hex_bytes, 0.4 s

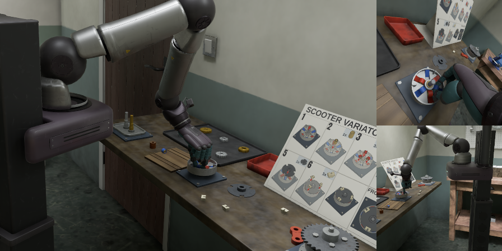R 74 571 1275, 4 100 4, 88 -2 -47, 3, tips 16 33 124, 16 57 126, 7 46 63, -11 43 56, -22 42 51. Base. Camera 624, 2 33 94, 100 -7 0

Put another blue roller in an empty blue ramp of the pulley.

800800800800800800E837FD7A080E7F986780F800800800800800800800800800800800800
